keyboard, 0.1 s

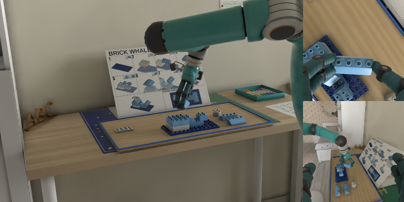R 508 107 1464, -99 12 -8, -9 -6 99, 126, tips 0 -75 146, 12 74 147, -12 74 147. L 99 393 1384, -27 95 11, 36 -1 93, 57, tips 0 38 145, 12 -37 147, -12 -37 146. Base. Camera 1228, -1 27 96, 100 5 0

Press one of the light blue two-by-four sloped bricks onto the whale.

L> a2 r3 s14 q8 x15
